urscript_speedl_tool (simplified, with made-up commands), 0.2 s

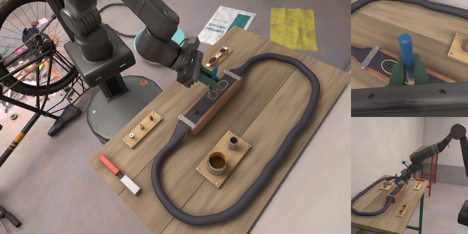R 66 540 456, 77 62 -16, -20 1 -98, 12. Camera 1462, -9 84 53, 99 11 0

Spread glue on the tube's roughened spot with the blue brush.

speedl(in_tool([-0.020, 0.062, -0.027, 0.00, 0.00, 0.00]), a=5)
rq_move(255)
